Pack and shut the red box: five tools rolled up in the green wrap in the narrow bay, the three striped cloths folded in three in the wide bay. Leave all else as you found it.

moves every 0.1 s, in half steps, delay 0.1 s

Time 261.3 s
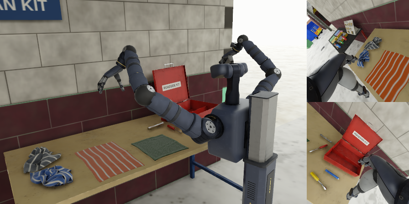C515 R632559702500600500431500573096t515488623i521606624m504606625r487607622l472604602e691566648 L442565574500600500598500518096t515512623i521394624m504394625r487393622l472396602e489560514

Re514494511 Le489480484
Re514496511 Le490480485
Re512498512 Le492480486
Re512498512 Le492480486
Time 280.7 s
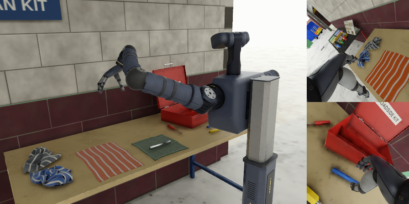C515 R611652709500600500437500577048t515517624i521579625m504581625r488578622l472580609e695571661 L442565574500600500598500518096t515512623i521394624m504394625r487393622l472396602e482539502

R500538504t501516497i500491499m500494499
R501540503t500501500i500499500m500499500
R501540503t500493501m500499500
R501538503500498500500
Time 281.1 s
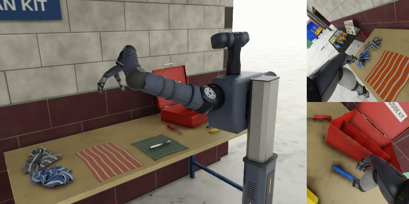C515 R611660710500600500436500577037t515524623i521575625m504577625r488578622l472580609e693574663 L442565574500600500598500518096t515512623i521394624m504394625r487393622l472396602e482539502

R501534503
R501530503
R501524503
R499516502
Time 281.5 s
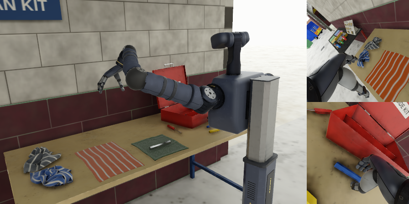C515 R611668711500600500435500576046t515517624i521577625m504577625r488578622l472580609e691578665 L442565574500600500598500518096t515512623i521394624m504394625r487393622l472396602e482539502

hold
hold
hold
Rt500508500i500492500m500492500r500491500l500491500
Rt500512500i500489500m500489500r500488500l500487500
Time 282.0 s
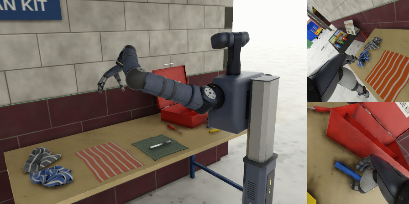C515 R611669711500600500435500576046t515517624i521577625m504577625r488578622l472580609e690579666 L442565574500600500598500518096t515512623i521394624m504394625r487393622l472396602e482539502

Rt500511500i500489500m500489500r500488500l501488500
Rt500510500i500489500m500489500r500489500l501492500
Rt500502500i500498500m500499500r500496500l500497500
Rt500507498i500497499m500499499r500496500l500496500
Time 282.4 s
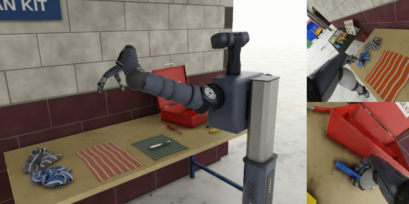C515 R611669711500600500435500576020t515529624i521564625m504564625r488563622l473565609e690579666 L442565574500600500598500518096t515512623i521394624m504394625r487393622l472396602e482539502

Rt502517494i500492497m500497498
Rt503528489i500485495m500491498r500496500l500497500
Ri499484494m500492498r500494498
Ri499483494r501493497l500499500
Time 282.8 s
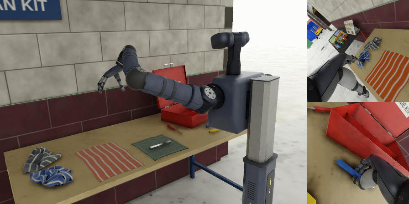C515 R611669711500600500435500576013t516534623i521563625m504562624r487561622l472561609e690579666 L442565574500600500598500518096t515512623i521394624m504394625r487393622l472396602e482539502

Rt502525489m501493497l500499500
Rr500496499
Rt500526489r500497499
hold
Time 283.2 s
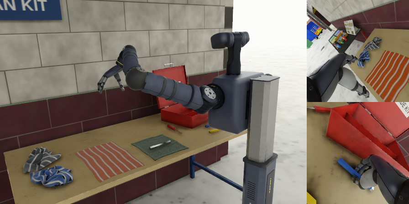C515 R611669711500600500435500576013t517534623i521563625m504561624r488558621l472560609e690579666 L442565574500600500598500518096t515512623i521394624m504394625r487393622l472396602e482539502

hold
R499476497t500524490
R497450493
R489436484t499523490i499484494
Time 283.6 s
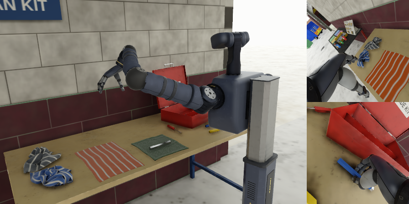C515 R611667711500600500435500576013t517534623i521563625m504561624r488558622l472560609e690578665 L442565574500600500598500518096t515512623i521394624m504394625r487393622l472396602e482539502

R474436473
R453456458
R434482447
R424496441
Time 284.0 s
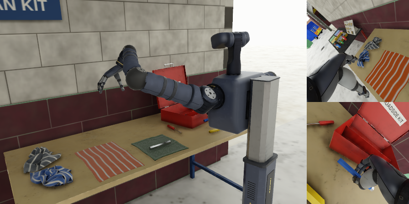C515 R605655705500600500435500576013t517534623i520563625m504561624r488558621l472560609e692575664 L442565573500600500598500518096t515512623i521394624m504394625r487393622l472396602e482539502

R422498440500498500500e453532532
R421498437
R423496438
R424498436t498523490
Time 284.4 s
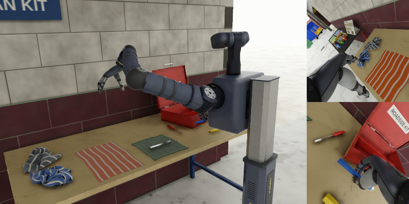C515 R588654692500600501435500576013t517534623i520563625m504561624r488558621l472560609e682583671 L442565574500600500598500518096t515512623i521394624m504394625r487393622l472396602e482539502

R423498438
R422498440
R423498438500498500500e413542521
R423498438e406536517
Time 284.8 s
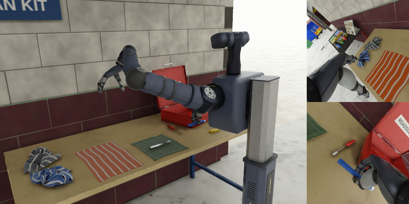C515 R571654678500600500435500576013t516534623i520563625m504561624r487559622l472560609e666593677 L442565574500600500598500518096t515512623i521394624m504394625r487393622l472396602e482539502

R423498438e403536510
R423498438e401538502
R423498438e400534496
R423496438499498502500e399530489
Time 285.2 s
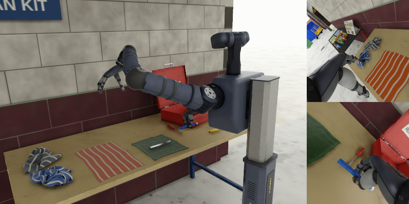C515 R554653665500600500434500575013t516534623i520563625m504561624r487559622l472560609e645601679 L442565574500600500598500518096t515512623i521394624m504394625r487393622l472396602e482539502

R423498438e401526483
R423498438e400522476
R423496438e401516471
R423496438
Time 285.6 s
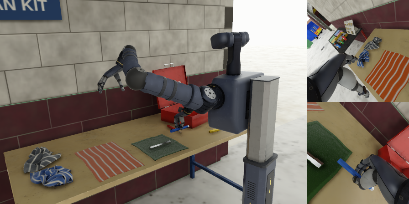C515 R537653652500600500433500575013t516534623i520563625m504561624r487559622l472560609e623607676 L442565574500600500598500518096t515512623i521394624m504394625r487393622l472396602e482539502

R423498438
R425498439500498500500t497523491m500493497
R425498439e415500452
R425502442e420498450
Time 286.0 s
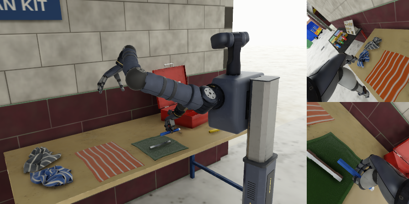C515 R520653638500600500433500574013t516534623i520563625m504561624r487559622l472560609e603610667 L442565574500600500598500518096t515512623i521394624m504394625r487393622l472396602e482539502

R429510446e431502447
R442528456e450508452
R456540472
R471538485t501523491i500486495
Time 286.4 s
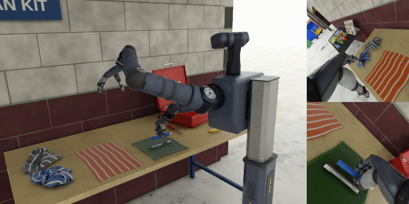C515 R505656627501600500433500574013t513533624i520561625m504561624r487559622l472560609e587610656 L442565574500600500598500518096t515512623i521394624m504394625r487393622l472396602e482539502

R482530492
R491516495t502523491r500497499
Ri500487495
R500500500
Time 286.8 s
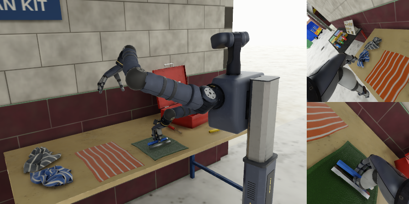C515 R500662624500600500433500574013t513533624i520561625m504561624r487559622l472560609e584613651 L442565574500600500598500518096t515512623i521394624m504394625r487393622l472396602e482539502

hold
hold
R500504500500508500500
R501510498500516500500
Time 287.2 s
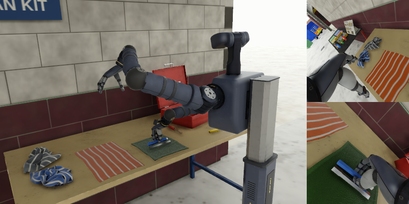C515 R500662624500600500433500574013t513533624i520561624m504561624r487559622l472560609e584613651 L442565574500600500598500518096t515512623i521394624m504394625r487393622l472396602e482539502

R499510497500512500500
R500506500t502517494i500490497m500495498r501498499
Rt501506498i500497499m500498499r500499500
R501504498500500500500t500499500i500501500m500501500r500501500l500501500
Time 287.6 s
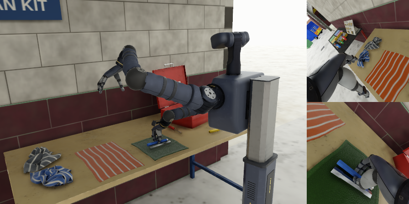C515 R500664624500600500439500579013t513533623i520561625m504561624r487559622l472560609e583614649 L442565574500600500598500518096t515512623i521394624m504394625r487393622l472396602e482539502

R501504498t499498500i500502500m500502500r500502500l500503500
Rt499496500i500502500m500503500r500504500l500504500
Rt500496500i500502500m500503500r500504500l500504500
Rt500495501i500501500
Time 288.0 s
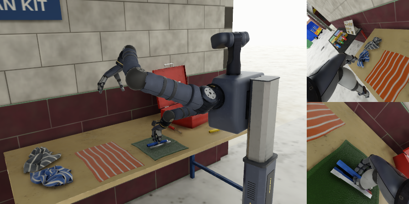C515 R500664624500600500439500579016t513533623i520564625m504564625r487561622l472563609e583614649 L442565574500600500598500518096t515512623i521394624m504394625r487393622l472396602e482539502

Rt500495501i500499500
Rt500494501
hold
Rt500494501
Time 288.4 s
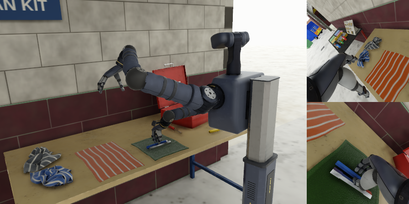C515 R500664624500600500439500579020t514531623i520564625m504566625r487564622l472565609e583614649 L442565574500600500598500518096t515512623i521394624m504394625r487393622l472396602e482539502

hold
Rt500494501
hold
Rt499495501
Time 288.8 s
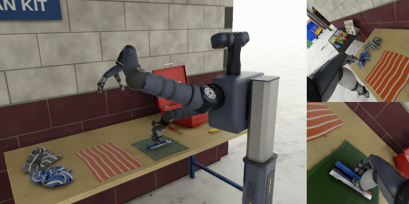C515 R500664624500600500439500579022t514528623i520564625m504566625r487564622l472565609e583614649 L442565574500600500598500518096t515512623i521394624m504394625r487393622l472396602e482539502

hold
R503500499t500491501i500504500m500503500r500507500l500507500
R502480501500496500500i500505500m500504500l500508500
R503458507500492500500t501490501i500506500m500505500r500506500l500508500
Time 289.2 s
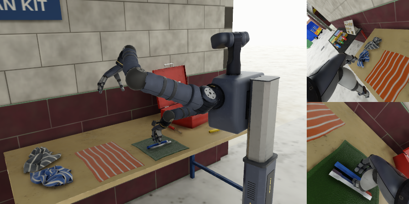C515 R500664624500600500439500579025t513526624i520565625m504567625r487566622l472567609e583614649 L442565574500600500598500518096t515512623i521394624m504394625r487393622l472396602e482539502

R507448520500486500500t501491500i501511500m500510500r500509500l501510500
R513454533500480500500t501496500e522470548
R519470546500472500500l500505500
R522486557500468500500
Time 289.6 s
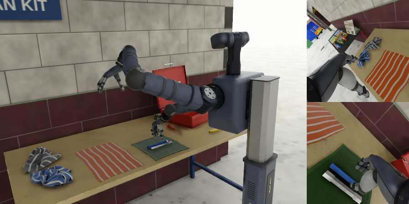C515 R501654628500600500431500572047t514514624i521576625m504577625r487577622l473579609e586610655 L442565573500600500598500518096t515512623i521394624m504394625r487393622l472396602e482540502

R524494561500466500500
R524496561500466500500
R523496560500468500500
R523496560500468500500
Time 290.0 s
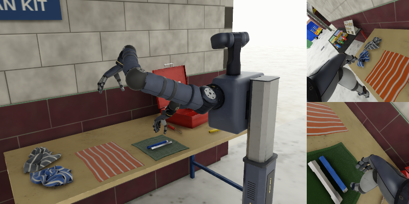C515 R506652641500600500415500553049t515515624i521578625m504578625r487579622l472581609e598606667 L442565574500600500598500518096t515512623i521394624m504394625r487393622l472396602e482540502

R524496561500466500500e556474538
R524496561500466500500e554470534
R523496563500468500500
R523496563500468500500
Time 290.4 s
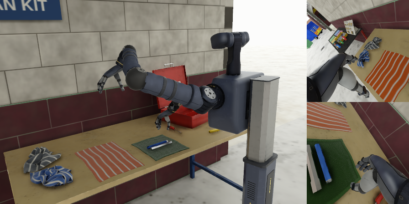C515 R511651654500600500405500530049t515515624i521578625m504578625r487579622l472581609e610601675 L442565574500600500598500518096t515512623i521394624m504394625r487393622l472396602e482539502

R523496560499468502500
R523494560500466500500
R524494561500466500500
R524496561500466500500
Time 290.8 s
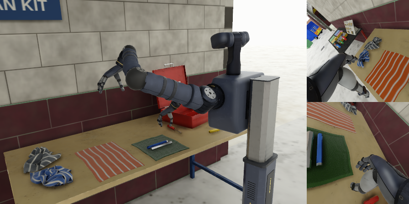C515 R516650667500600500400500506049t515515624i521578625m504578625r487579622l472581609e619596680 L442565574500600500598500518096t515512623i521394624m504394625r487393622l472396602e482539502

R524496561500466500500
R524496558500466500500
R523496560500466500500
R524498558500466500500
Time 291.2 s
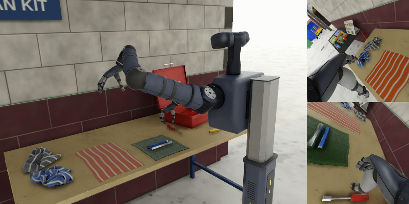C515 R522649680500600500402500481049t515515624i521578625m504578625r487579622l472581609e624594681 L442565574500600500598500518096t515512623i521394624m504394625r487393622l472396602e482539502

R524498558500466500500
R522504557501468498500
R519518546501478498500
R513532533500488500500
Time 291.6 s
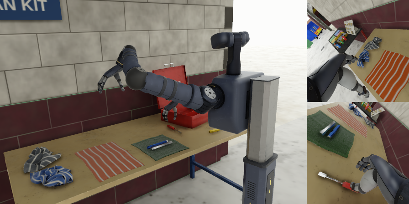C515 R527649693500600500410500457049t515515624i521578625m504578625r487579622l472581609e621595680 L442565574500600500598500518096t515512623i521394624m504394625r487393622l472396602e482539502

R508538521502494501500
R505532512
R503518507
hold
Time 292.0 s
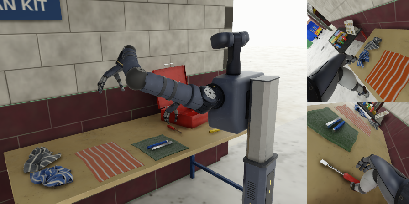C515 R529656698500600500412500452049t515515624i521578625m504578625r487579622l472581609e618598679 L442565574500600500598500518096t515512623i521394624m504394625r487393622l472396602e482539502

hold
hold
R500510500t501504500i500499500r500498500l500498500
R500520500t501509499i500497500m501499500
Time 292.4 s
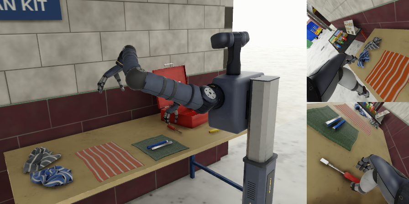C515 R529657699500600500412500452048t515515624i521578625m504578625r487578622l472581609e618598678 L442565574500600500598500518096t515512623i521394624m504394625r487393622l472396602e482539502

R499532497t500503500i500499500m501500500
R499536497500498500500t500506499i500497500m500498500e490508494
R501536498t500497500i500500501
R502530501
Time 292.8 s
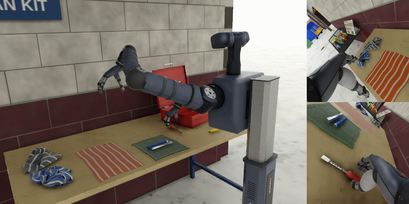C515 R529664698500600500413500451039t515522624i521576625m504577625r487577622l472579609e617601677 L442565574500600500598500518096t515512623i521394624m504394625r487393622l472396602e482539502

R501522498t500496501i500501500
R499514497
R501508498
hold
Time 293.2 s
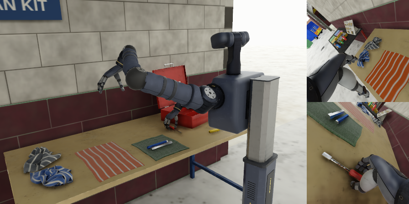C515 R529669698500600500413500451044t515518624i521576625m504576625r487577622l472579609e615603676 L442565574500600500598500518096t515512623i521394624m504394625r487393622l472396602e482539502

hold
Rt500505500i500496500m500497501r500495500l500496500
Rt500512500i500488500m500489501r500487500l500489500
Rt500512500i500488500m500488500r500487500l500489500
Rt500512500i500488500m500487500l501488500
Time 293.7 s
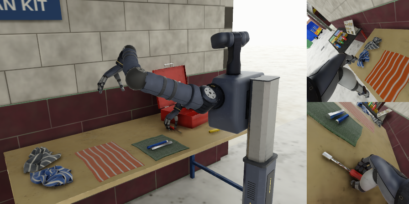C515 R529669698500600500413500451034t515523625i521571625m504572626r487571622l472574609e616603676 L442565574500600500598500518096t515512623i521394624m504394625r487393622l472396602e482539502

Rt500507498i500496499m500497499r500495500l501494500
Rt501516494i499493497m500497498l500496500
Rt503527489i499488495m501495497
Rt502526489i499486495m501493497r501494498
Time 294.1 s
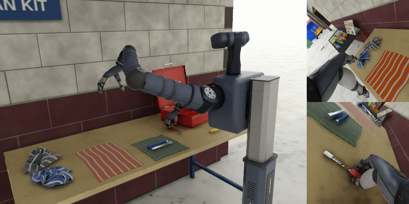C515 R529669698500600500413500451018t516531624i521564625m504564625r487562622l473563609e616603676 L442565574500600500598500518096t515512623i521394624m504394625r487393622l472396602e482539502

Rt502525490i499484495
Rt501526490i499482494m500491497l500499500
Rm500492497
Rt500526489
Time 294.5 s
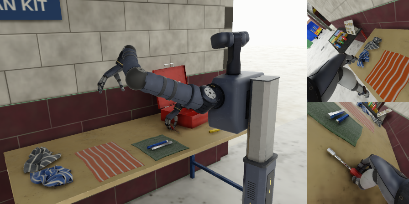C515 R529669698500600500413500451016t517533624i520564625m504563625r488560622l472562609e616603676 L442565574500600500598500518096t515512623i521394624m504394625r487393622l472396602e482539502

hold
Rt500525490i500484495
hold
R500494500t499524491m500494498
R499474497
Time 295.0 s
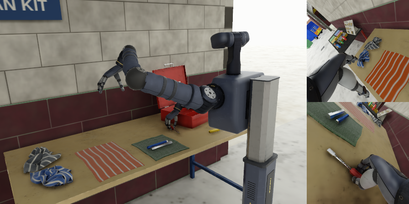C515 R529669698500600500413500451016t517532624i520564625m504562625r488560622l472561609e616603676 L442565574500600500598500518096t515512623i521394624m504394625r487393622l472396602e482539502

R499450495500502500500t499523491i500485495r500497499
R497432489500506500500
R498430480500512500500t499522492i500486495m501495498
R491452464500520500500t498521492
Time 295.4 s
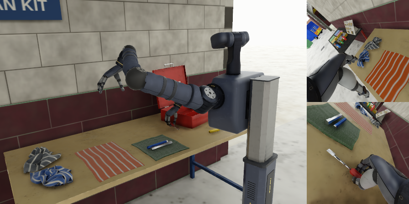C515 R529660697500600500412500453016t516532624i520564625m504562625r487560622l472561609e619599678 L442565574500600500598500518096t515512623i521394624m504394625r487393622l472396602e482539502

R487478451500530500500e528486512
R485494442498534499500i500487496e524484510
R485496440497534501500e516486507
R483498439499534502500e508496502
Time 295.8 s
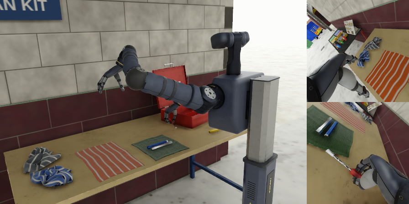C515 R526653687500600500404500471016t516532624i521563625m504562625r487561622l472561609e625595681 L442565574500600500598500518096t515512623i521394624m504394625r487393622l472396602e482539502

R485498440500536500500e500498500
R485498440498536499500e491500499
R484498441500536500500
R484500441500536500500
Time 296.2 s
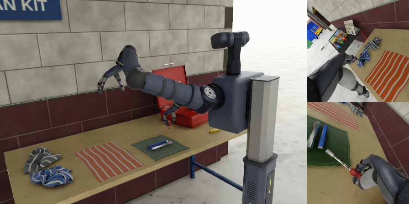C515 R523653674500600500400500497016t516532624i521563625m504562625r487561622l472561609e625594681 L442565574500600500598500518096t515512623i521394624m504394625r487393622l472396602e482539502

R484498441500536500500
R485498440500536500500
R485496440499536502500
R484496441499536502500
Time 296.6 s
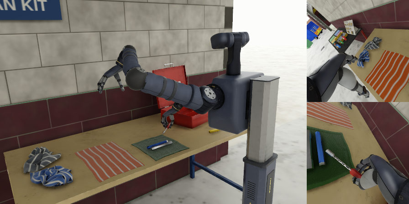C515 R519653661500600500403500524016t516532624i521563625m504562625r487561622l472561609e620598679 L442565574500600500598500518096t515512623i521394624m504394625r487393622l472396602e482540502

R484498441500534500500
R484498441500534500500
R485500440500534500500e441516467
R485500440498534499500e438514463
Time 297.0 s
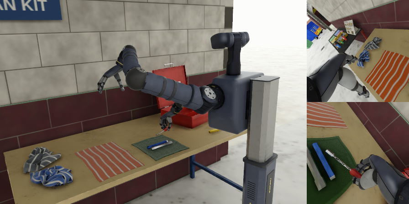C515 R515652648499600500412499548016t516532624i521563625m504562625r487561622l472561609e610604674 L442565574500600500598500518096t515512623i521394624m504394625r487393622l472396602e482540502

R485498440500536500500e437516458
R484500441500536500500
R485506442501532498500
R486520450501522498500
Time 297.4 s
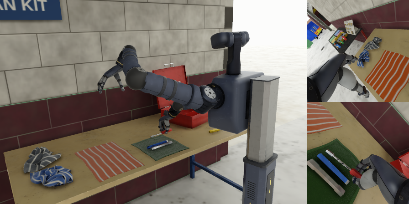C515 R512652635499600500428500570016t516532624i521563625m504562625r487561622l472561609e597608665 L442565574500600500598500519096t515512623i521394624m504394625r487393622l472396602e482539502

R489532461500512500500
R492536474500506500500
R496530484
R498518492t497521492m500495498r501495498
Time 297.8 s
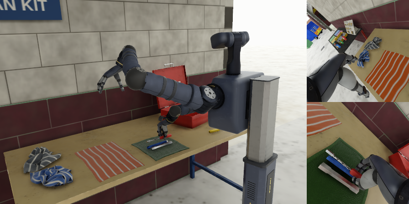C515 R509658627500600500437500578016t516532624i521563625m504562625r487561622l472561609e590612656 L442565574500600500598500518096t515512623i521394624m504394625r487393622l472396602e482539502

hold
hold
R500498500
R500500500
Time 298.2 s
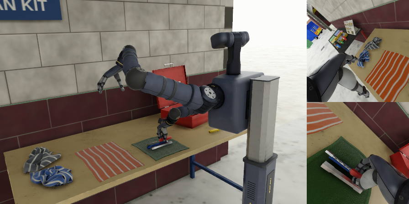C515 R509661626500600500437500578016t515532624i521563625m504562625r487561622l472561609e589614655 L442565574500600500598500518096t515512623i521394624m504394625r487393622l472396602e482539502

R501504498
R505510496500498500500
R504510498
R502508501t498516495i500490497m500496499r500497499
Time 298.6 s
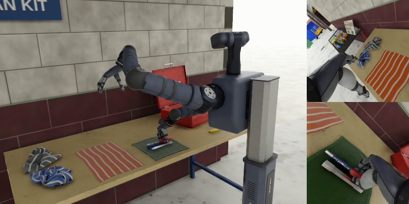C515 R509662625500600500437500577016t515532624i521563625m504562625r487561622l472561609e590614655 L442565574500600500598500518096t515512623i521394624m504394625r487393622l472396602e482539502

R500504500t499506498i500497499m500499499r500499500
Rt500499500i500501500m500501500r500501500l500501500
Rt500498500i500502500m500502500r500502500l500503500
Rt500497500i500503500m500503500r500503500l500504500
